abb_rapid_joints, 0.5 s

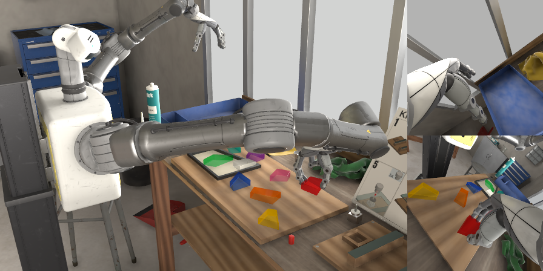R joints 96 71 -115 69 -26 82 64, 611 -350 79, 1 -1 -100, -40 91 -1, 41, tips 14 21 134, 26 79 135, 7 78 135, -11 47 60. L joints 81 76 -40 100 81 -93 41, 663 379 332, 0 0 -100, -100 0 0, 104, tips 9 10 133, 25 -112 135, 6 -113 135, -11 -113 131. Torso joints 531. Camera -117 -1180 688, 39 83 -39, 90 -44 -4
T_ROB_R: MoveAbsJ [95.6,70.7,-115.4,69.4,-26.0,82.0,64.1], vmax, fine, tool0;
T_ROB_R: g_MoveTo 41.3;
T_ROB_R: Set_thumb [13.7,20.7,134.0];
T_ROB_R: Set_index [25.9,78.5,135.3];
T_ROB_R: Set_middle [7.1,77.9,135.3];
T_ROB_R: Set_ring [-10.9,46.5,60.2];
T_ROB_L: MoveAbsJ [80.9,75.9,-40.2,100.0,80.5,-93.3,41.0], vmax, fine, tool0;
T_ROB_L: g_MoveTo 103.7;
T_ROB_L: Set_thumb [8.8,9.9,133.1];
T_ROB_L: Set_index [24.9,-112.5,134.8];
T_ROB_L: Set_middle [6.5,-112.5,135.3];
T_ROB_L: Set_ring [-11.4,-113.2,131.3];
Set_torso [530.9];

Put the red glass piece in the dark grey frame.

T_ROB_R: MoveAbsJ [101.2,57.0,-112.4,76.2,-34.9,93.7,46.0], vmax, fine, tool0;
T_ROB_R: g_MoveTo 26.5;
T_ROB_R: Set_thumb [14.7,41.7,129.8];
T_ROB_R: Set_index [24.8,67.9,133.3];
T_ROB_R: Set_middle [6.1,67.3,132.3];
T_ROB_R: Set_ring [-10.9,46.0,60.5];
T_ROB_L: MoveAbsJ [80.9,75.9,-40.2,100.0,80.6,-93.3,41.0], vmax, fine, tool0;
